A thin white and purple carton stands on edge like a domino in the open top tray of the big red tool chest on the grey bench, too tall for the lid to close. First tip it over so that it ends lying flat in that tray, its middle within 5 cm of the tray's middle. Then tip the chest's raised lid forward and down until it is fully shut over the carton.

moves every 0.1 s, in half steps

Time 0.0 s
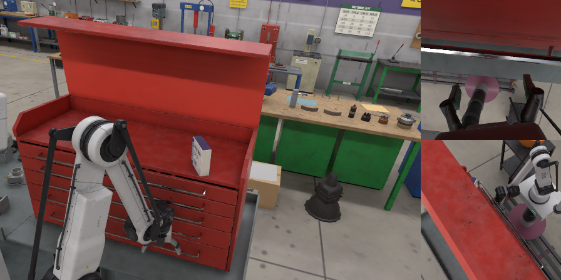C528 R466750473498599514600502501126e434591418

R500500500500500500491
R500490497500504500500
R499476494500512500474
R498452489501524498500
R498428483501536498472
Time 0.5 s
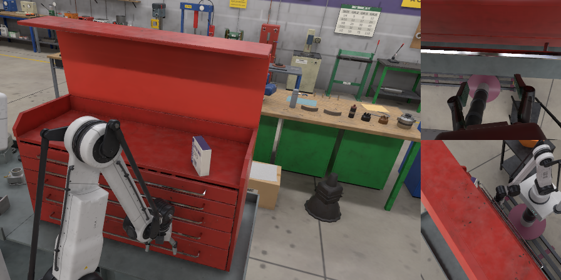C528 R466746473499599514600502493098e431589414

R499404479503548500500
R500386477504556498500
R501374476504564498473
R501366478507568498500
R502360481507570498461
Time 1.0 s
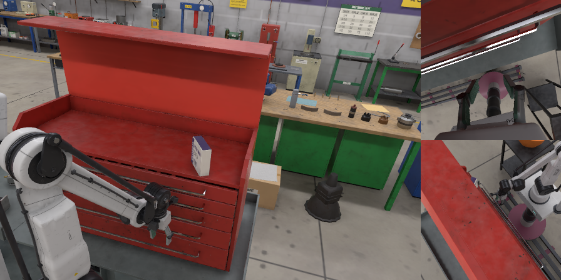C528 R466726469504599515592502460058e410585385

R504356488510570497500
R505354494510568497465
R508352503511568498500
R510352510513568500476
R513354520513566500500
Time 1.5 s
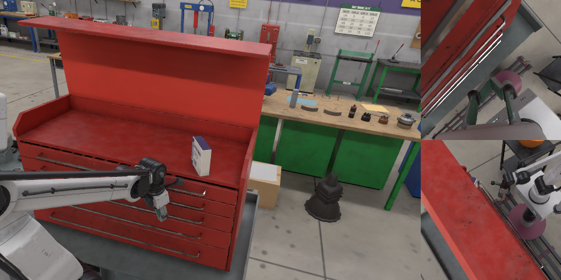C528 R467695468513598517561505421000e394591360

R515356529516566499500
R518358539516564499500
R520362550516562499500
R522366560517562500500
R525370569516560502500
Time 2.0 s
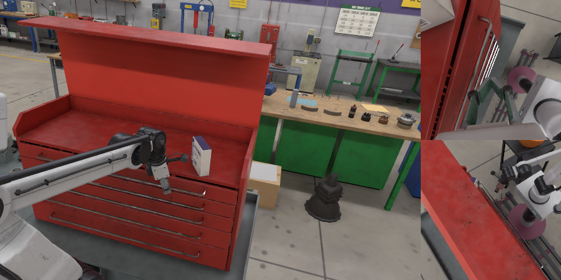C528 R470670475520596519527513405000e393593355

R526376578515560504500
R528380586515558504500
R530388593512558504500
R530398593512550504500
R529412587509534502500
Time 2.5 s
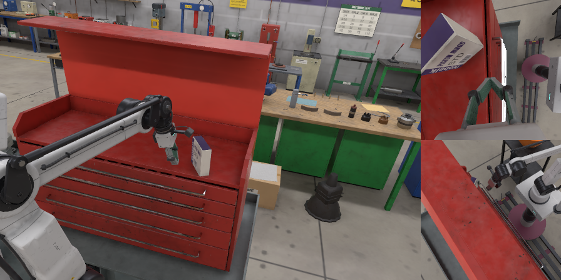C528 R476646493525595518486522403000e402589366

R524430574
R518448556
R511466538
R507482523
hold
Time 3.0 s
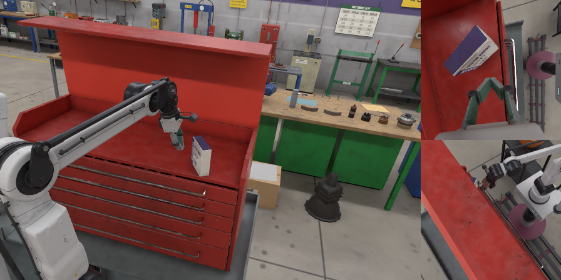C528 R479637502526595518481523405000e407586375

hold
hold
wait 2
R510502503500502500500
R524504508500504500500
R540506513500506500500
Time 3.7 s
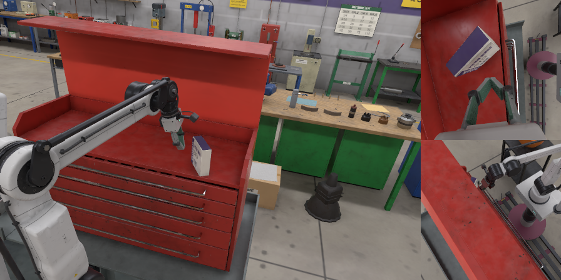C528 R480637503526595518480524405000e407586377

R552508517500508500500
R554506518498508499500
R553502520500508497500
R548496519500506497500
R545492517500506497500
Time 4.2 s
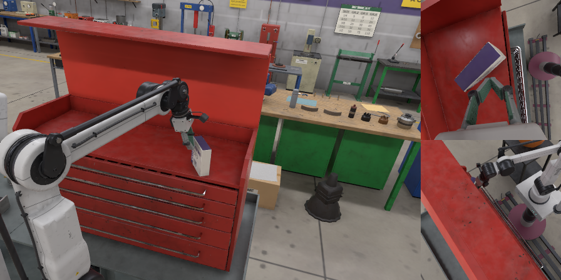C528 R490638506528595516476523406000e411585384

R544488515
R544488515500506497500
R544488515
R544490515500506497500
R545492517
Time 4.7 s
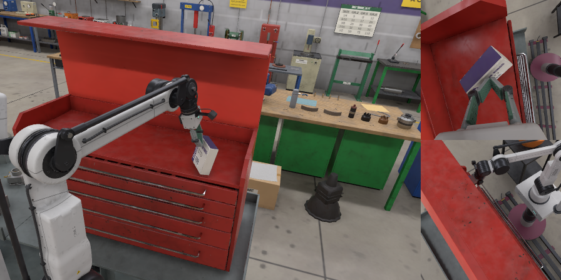C528 R498636509529594515473523407000e414585390

R545496517500506500500
R539498515500504500500
R532500511
R520500507500502497500
hold
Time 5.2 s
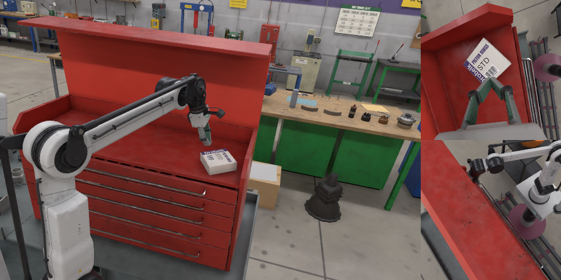C528 R506635512530594514471523407000e418585396

R504500501
hold
hold
R511504498500502500540
R525508497500504500540
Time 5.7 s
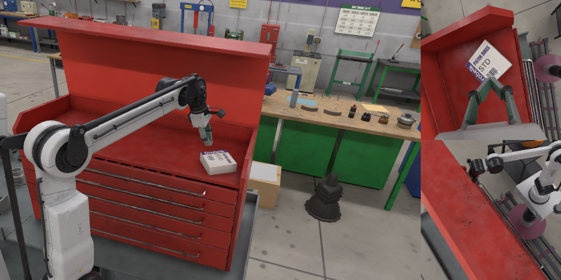C528 R507635512531594514470523408001e418585396

R548514493500508500540
R567518491500510500540
R586524485498514499540
R600528483500514497534
R609534482500516497500
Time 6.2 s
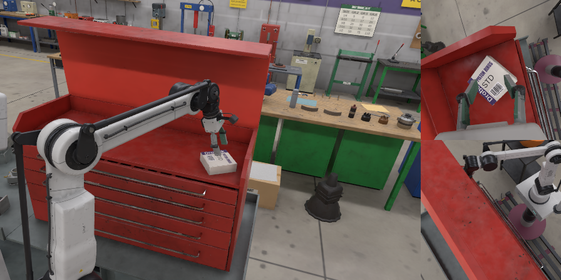C528 R521640509532594511463523410067e422586401

R609538482500516497500
R591548486
R566560490498508499500
R538568493
R515568496
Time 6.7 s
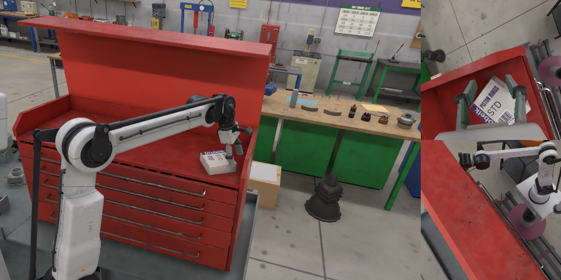C528 R536650507534594509458523412067e429588406

R498558503
R484546508500498500500
R472528514500496500500
R464516518
R451506525
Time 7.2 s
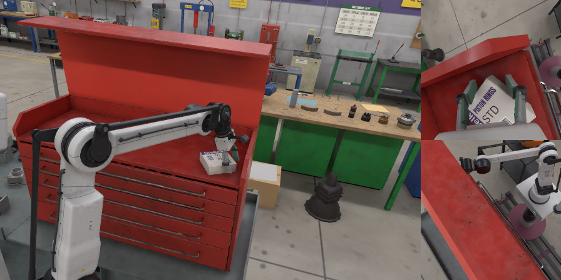C528 R532657509534594509459523412067e428587407

R436504532
R420502540
R405500546
R397500550500502503500
R392500553
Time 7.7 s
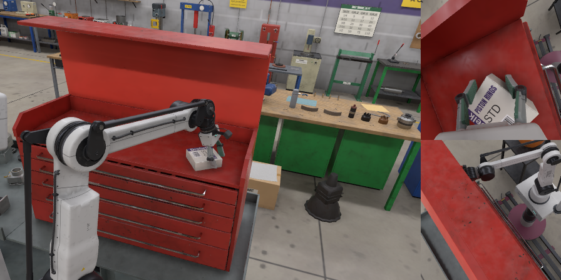C528 R516658517533594509458523412067e425587406

R390500555
R389500554500502500500
R389500554
R389500554502502501500
R390500552
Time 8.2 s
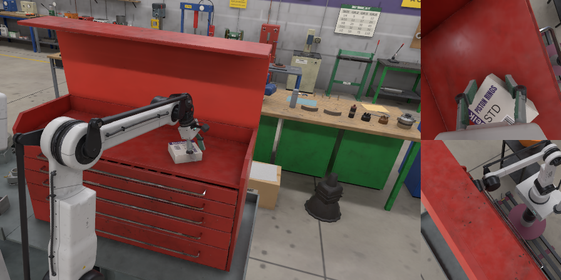C528 R494658528534594509457523413067e421587406

R390500552
R389502554503500502500
R389502554504500501500
R389502554506498502500
R389500554
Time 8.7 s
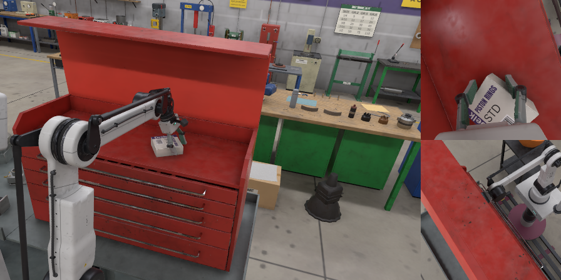C528 R473658538533594511457525413067e419587408

R390500555
R390500555503500502500
R392500553506500502500
R394500550
R405500546
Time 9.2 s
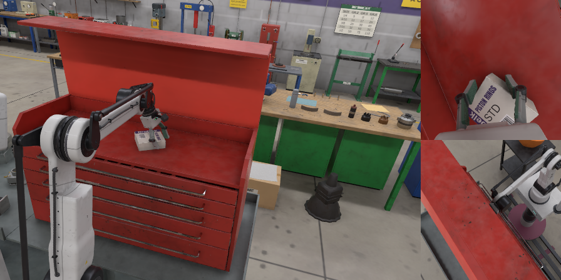C528 R452658549532594513457527414067e417588413

R417500540503498502500
R436502532
R454500521
R473500512502500501500
hold
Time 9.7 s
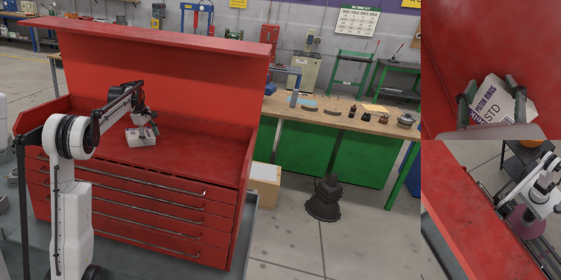C528 R442658554532594515457528414067e415589417

hold
hold
hold
R506484499
R512464494500502500500
R520438490
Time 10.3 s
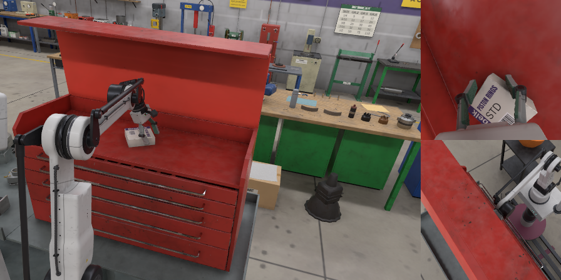C528 R442655554532594515457528414067e415589417

R522418484500496500492
R514402478502476497500
R506390469504452495484
R495384461504432491500
R488382456505420486492
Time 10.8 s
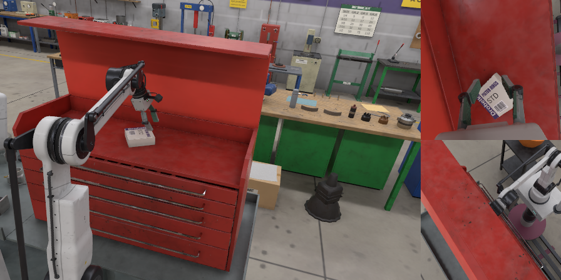C528 R444635548529593523480530407049e415587408

R485384456508416483500
R481382455509416479490
R482380454510416477500
R481380455511416473490
R481380455513418470500
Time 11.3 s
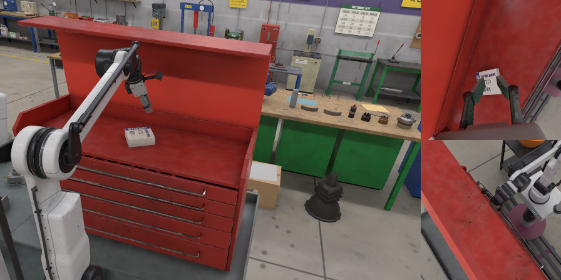C528 R441612540523587543537533413026e414585391

R482380454514420465490
R482378454516422462500
R482378454516424459490
R482376454518426456500
R482374454518428453495
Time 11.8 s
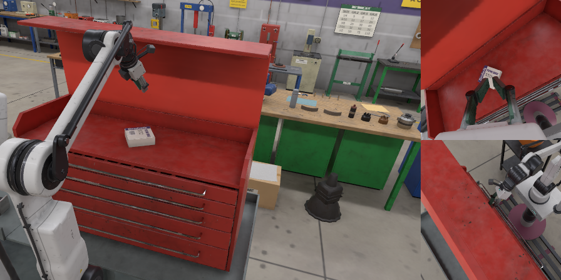C528 R437588531517577562582524448008e412586377

R484368455522434451500
R484360458523440453495
R485354466527452458500
R489350474529464465500
R494348488529478475500
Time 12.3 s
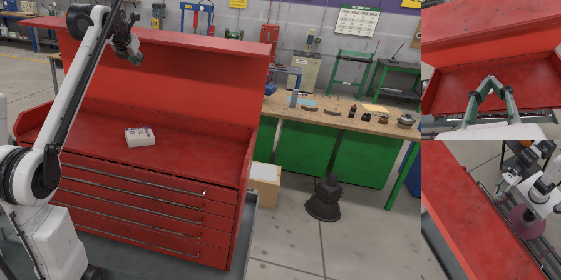C528 R434561524512562578598503482000e411587371

R500348503530490483500
R507364533527496491500
R515386566525500494500
R523424598517502498500
R531458619
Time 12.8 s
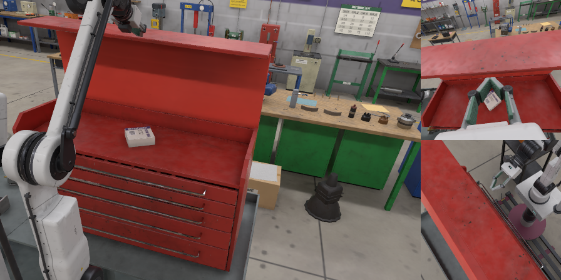C528 R436538533514549586599499485000e413585385

R529490620507502500500
R528508612504502501500
R522518587503502500500
R517520563
R511516538
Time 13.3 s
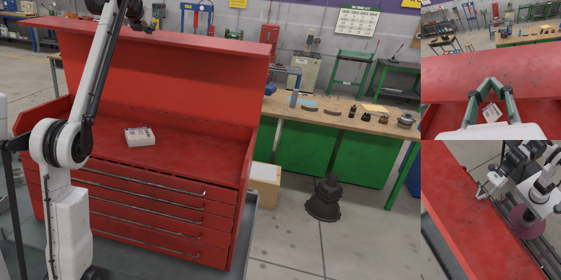C528 R441539551515547587599500483000e416586403

hold
hold
hold
hold
R500510497
R497520490
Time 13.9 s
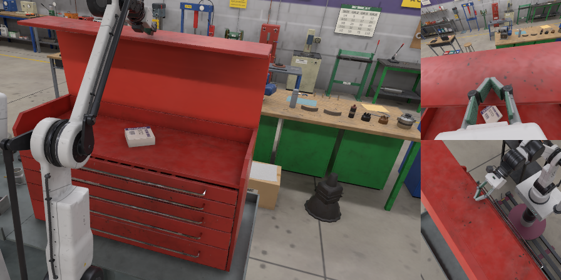C528 R442540553515547587599500483000e416586404

R493528477497500500500
R489534459494500501500
R484546438490500503500
R478564416488498503500
R475578401485498504500
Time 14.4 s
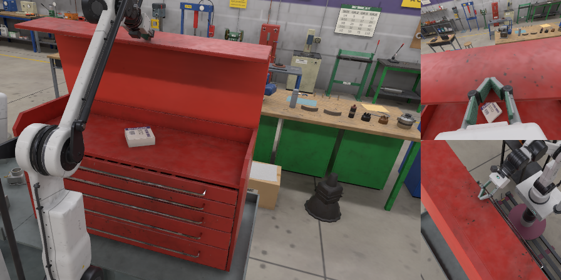C528 R440545545515548587599500483000e414585391

R473588394483498502500
R473598394480498503500
R473602397480498503500
R473608399480498503500
R475612403480498503500
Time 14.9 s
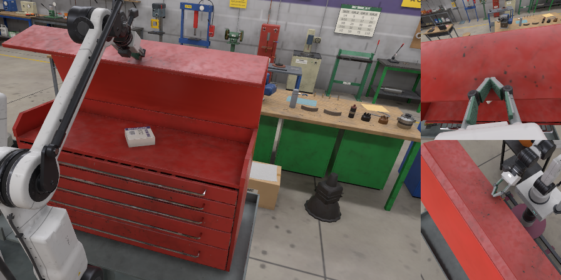C528 R435561526513555583599500485000e410588367

R478618410482498504500
R478622416482498504500
R481626423482498504500
R482628428482498504500
R484632435482498504500
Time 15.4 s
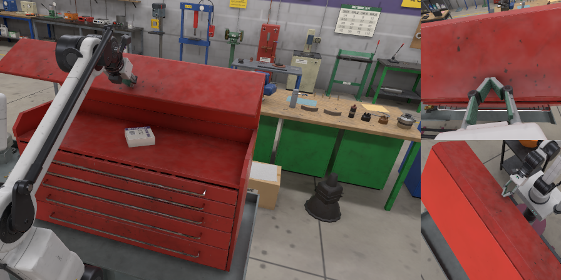C528 R430582509511563577599500486000e408594347

R485634441483498502500
R486636446483498502500
R487638450483498502500
R488640456483498502500
R490640460483498502500
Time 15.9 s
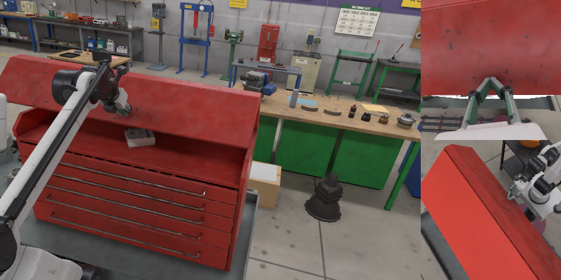C528 R427607498509570571599500487000e407601334

R492642464484498501500
R493642470484498501500
R495644476483498502500
R495644484483498502500
R497646490483498502500
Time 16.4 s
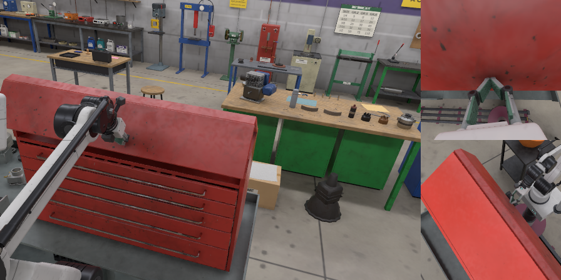C528 R426633491508576564599500488000e407605326

R500644497484500501500
R500638503486500502500
R501630508486500502500
R503612512489500502500
R503594512490500500500
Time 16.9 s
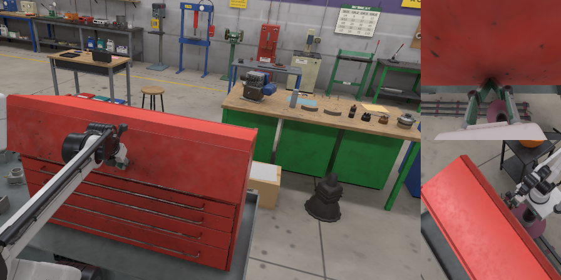C528 R425658490507582557599500488000e407604328

R503572512493500500500
R503556512
R503542512497500500500
R503534510497500500500
R503528510
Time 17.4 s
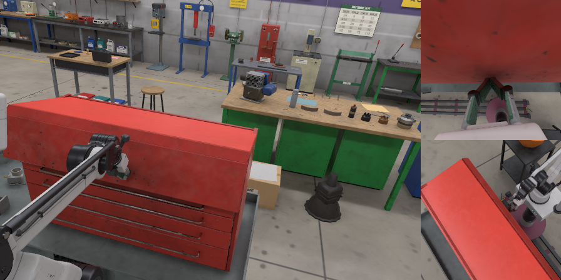C528 R426669491507584554599500488000e407602331

R503524510497500500500
R503520510
R503520510497500500500
R503518510
R503518510
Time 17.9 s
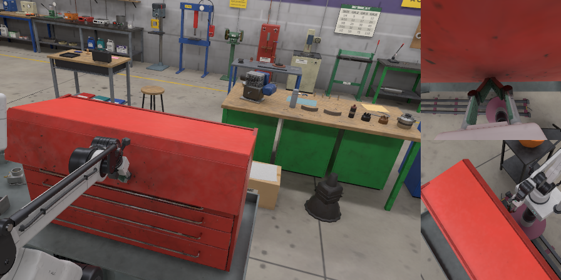C528 R426673492506585552599500488000e407600334

R503518510
R503520510
R502518511497498500500
hold
hold
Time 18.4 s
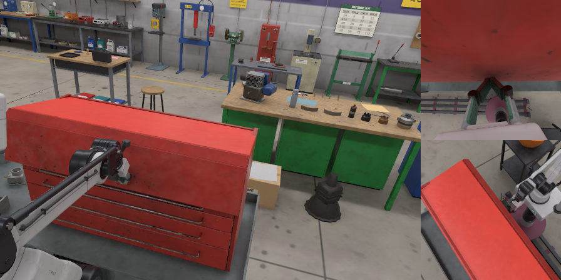C528 R426675491506585552599500488000e407600334

hold
R499502502
R497494488500500500513
R490480467497498500500
R485468444494498501540
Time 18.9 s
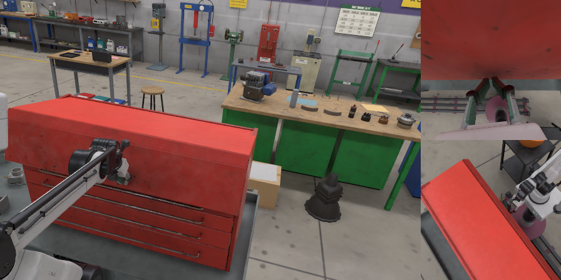C528 R425673489506586551599500489014e407601332

R480460427486496502540
R481460423480496503540
R480460424476496502540
R480462424476496502540
R484470435479496501540
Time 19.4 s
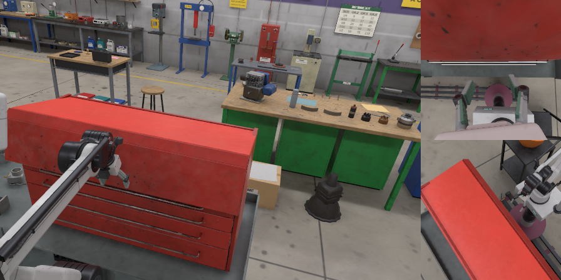C528 R422666476504591542600500491077e408608322

R487478450482496501540
R493486470487498500534
hold
hold
hold
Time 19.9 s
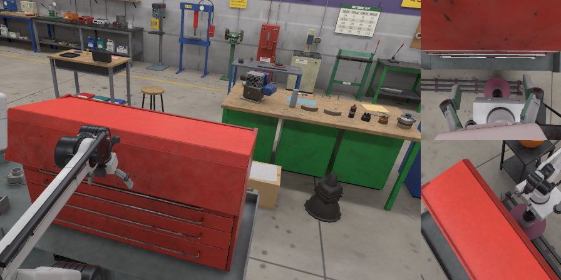C528 R420663469503594534600499492125e409610320

hold
hold
hold
hold
hold
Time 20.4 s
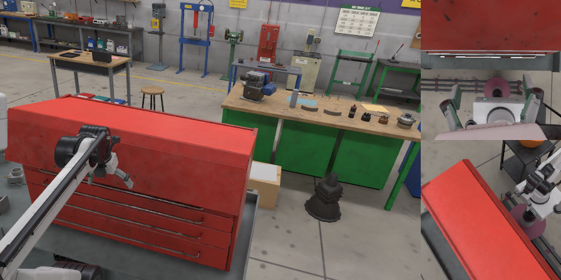C528 R420663469503594534600499492125e409609320

hold
hold
hold
hold
hold
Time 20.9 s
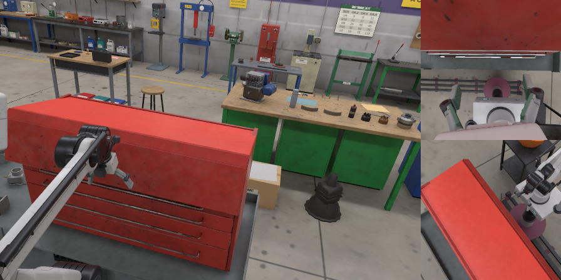C528 R420663469503594534600499492125e409609320

done
